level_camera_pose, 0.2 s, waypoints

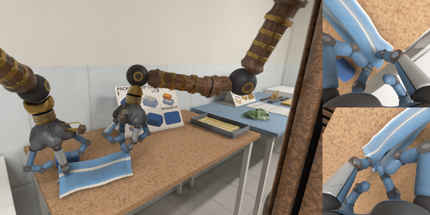R -126 366 702, -15 98 -9, -59 -2 81, 3, tips 0 -11 179, 34 0 132, 1 12 179, -34 0 132. L -309 390 585, 17 98 11, 59 -2 -81, 6, tips 0 10 179, 34 0 132, 0 -15 180, -34 0 132. Base. Camera 1292, 1 27 96, 100 -4 0
R468592426485598491441498581003t500500500i500500500m500500500r500500500 L423598396517598511559498419006t500500500i500500500m500500500r500500500 B500500500

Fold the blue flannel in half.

R468583426485598491443499582000t500504499m499491495 L423590397520597513557499418000t500496498m500509495
